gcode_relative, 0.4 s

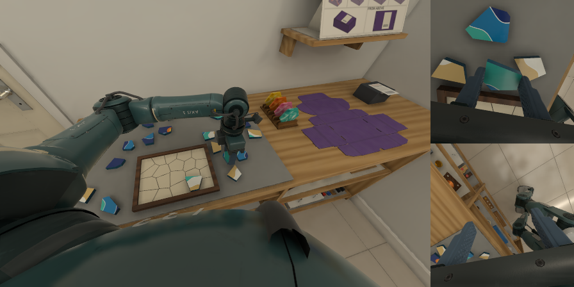R 311 -345 337, -1 0 -100, -96 -27 1, 80. L 422 84 68, 0 0 -100, -86 -52 0, 49. Base. Head 19 48. Camera 104 26 484, 63 22 -74, 33 -94 0

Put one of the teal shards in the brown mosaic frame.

T2 G91 G1 X-44.1 Y55.2 Z-0.8 A-0.1 B0.2 C-44.9 S40.0
